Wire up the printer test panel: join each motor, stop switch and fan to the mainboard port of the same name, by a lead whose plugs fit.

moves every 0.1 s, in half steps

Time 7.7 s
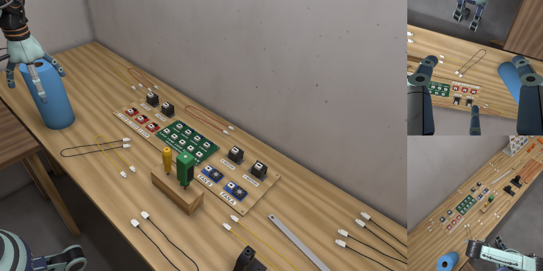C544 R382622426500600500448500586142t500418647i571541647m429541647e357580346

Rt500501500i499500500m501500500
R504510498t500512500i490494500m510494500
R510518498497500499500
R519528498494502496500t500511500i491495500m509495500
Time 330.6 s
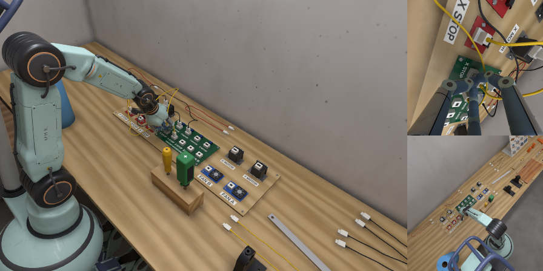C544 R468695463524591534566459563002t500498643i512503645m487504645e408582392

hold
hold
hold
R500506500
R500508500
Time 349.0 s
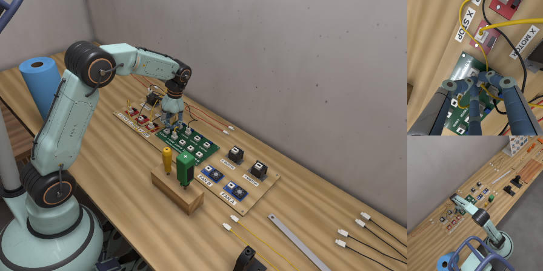C544 R472695466482598490567520571005t500497645i514506646m488505646e429597415

Rt500509495i484492491m516492491
Rt500510494i483492490m517492490
Ri482491490m518491489
Rt500511493i481491489m519491488
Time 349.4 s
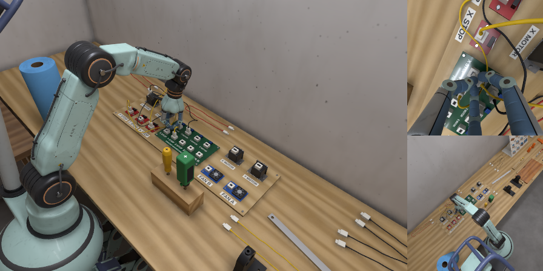C544 R472695466482598490567520571004t500497644i514506646m488505646e429597415

Rt500512493i480491488m520490487
Rt500512492i479490487m521490486
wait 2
Rt500511493i480491488m520490487
Rt500501497i487495493m512495493
Rt500488502i498501499m500502499
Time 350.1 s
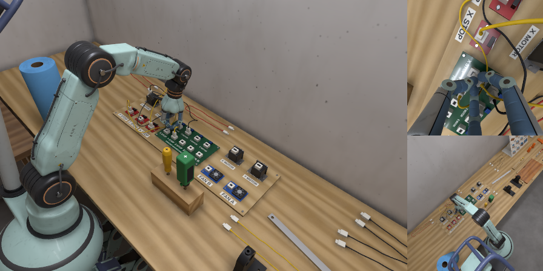C544 R472695466482598490567520572005t500497643i514506646m488504646e429597415

Rt500482503i503504501m495505501
Rt500482503i504505501m494507501
Rt500490502i504505501m495506501
Rt500497500m496505500
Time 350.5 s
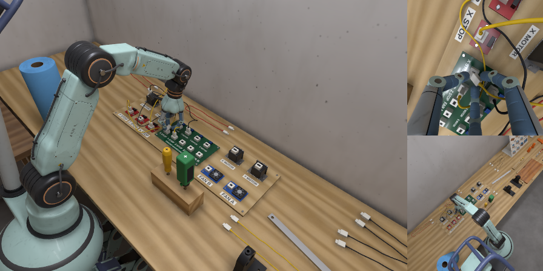C544 R472695466482598490567520571025t500479647i518510647m482510647e429597415

Ri500501500m497503500
Rt500501500i499499500
hold
R500500500499500503500
R502502504495500504500m500500501
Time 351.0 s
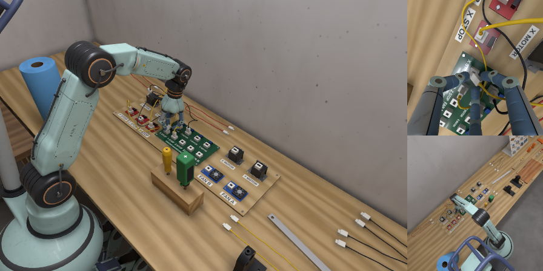C544 R472695466481598490567520571026t500480647i517510647m481512646e429597415

R504504505493500508500
R504504505491500509500m501499501
R503502503493500508500
Rm502499500
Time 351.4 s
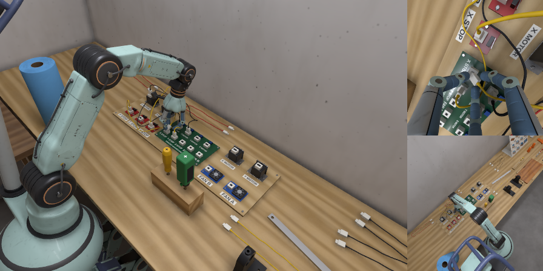C544 R473696466476596484566528570025t500480647i517510647m481511647e432601418

hold
Rm501499499
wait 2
R497502499
R497504497
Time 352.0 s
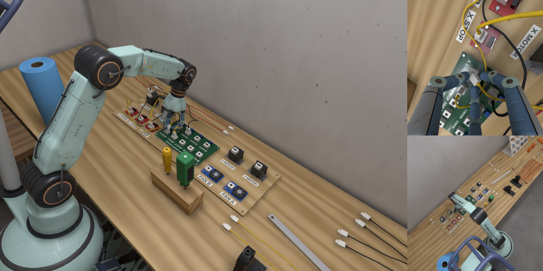C544 R472696466476596484566528570024t500480647i517510647m483510646e433601419

hold
hold
Rt500504500i496498500m503499500
Rt500505500i495497500m504498500
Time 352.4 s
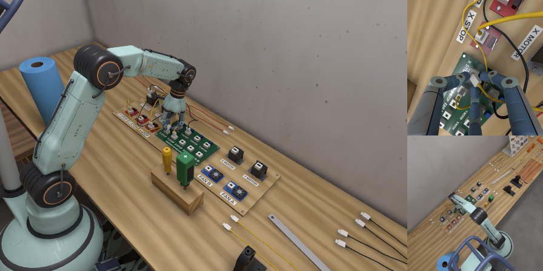C544 R472696466476596484566528570021t500481647i516509647m484509646e432601418

Rt500505500
Rt500505500i495497499m504498500
Rt500505500i499500499m499500500
Rt500505500
